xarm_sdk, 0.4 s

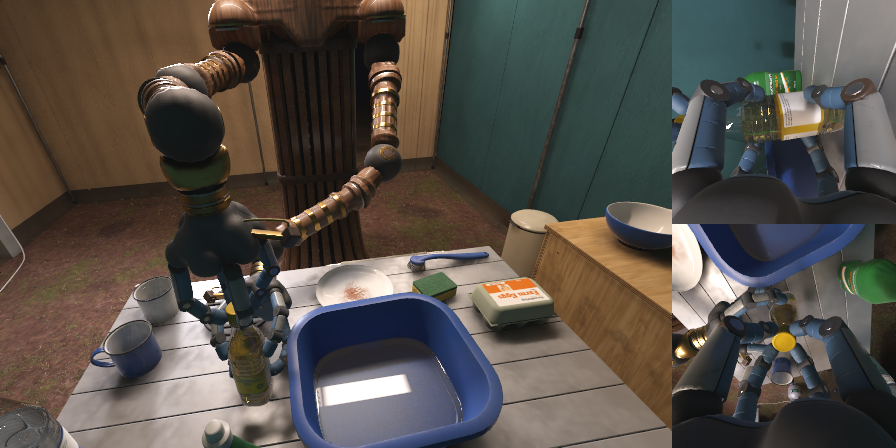R 925 -208 221, -1 0 -100, 40 -92 0, 31, tips 0 -25 178, 26 -1 178, 1 25 178, -24 0 178. L 918 -210 87, 98 -9 -20, -20 -70 -69, 81, tips 0 51 178, 50 1 178, -1 -50 178, -50 0 178. Camera 1319 -87 583, -86 9 -50, 14 99 -5
right.set_servo_cartesian([925.4, -208.2, 221.2, -179.9, 0.3, 23.6])
right.set_gripper_position(134)
right.move_thumb(0.0, -25.1, 178.3)
right.move_index(25.5, -0.6, 178.3)
right.move_middle(0.8, 25.2, 178.4)
right.move_ring(-24.4, 0.1, 178.2)
left.set_servo_cartesian([918.1, -209.6, 87.4, -105.9, -44.3, -83.8])
left.set_gripper_position(353)
left.move_thumb(0.0, 50.5, 178.0)
left.move_index(50.1, 0.7, 177.6)
left.move_middle(-0.8, -50.3, 177.6)
left.move_ring(-50.4, 0.5, 177.6)

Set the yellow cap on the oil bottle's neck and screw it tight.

right.set_servo_cartesian([925.7, -207.8, 217.6, -179.9, 0.4, -4.4])
right.set_gripper_position(67)
right.move_thumb(2.0, -16.0, 174.2)
right.move_index(10.6, 1.1, 171.2)
right.move_middle(-2.7, 10.3, 171.4)
right.move_ring(-12.4, -0.6, 172.1)
left.set_servo_cartesian([917.9, -209.7, 87.4, -105.6, -44.1, -83.9])
left.set_gripper_position(288)
left.move_thumb(0.0, 39.1, 174.3)
left.move_index(36.0, -7.1, 173.5)
left.move_middle(7.6, -34.2, 172.5)
left.move_ring(-34.5, 9.2, 172.6)
